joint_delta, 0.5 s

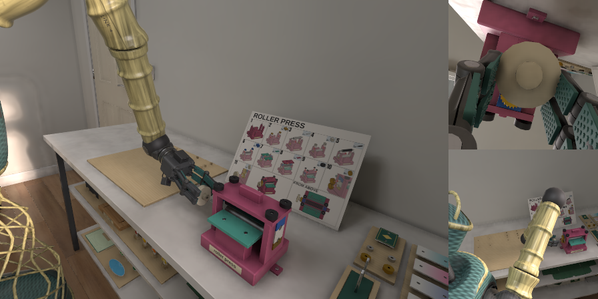R joints 121 9 22 111 -116 -86 -22, 770 -284 97, 50 -80 -34, 84 54 -1, 53. Torso joints 617. Base. Camera 634 -856 442, 30 89 -35, 95 -29 7

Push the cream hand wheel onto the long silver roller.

R499512491492486509491485 T501 B500500500
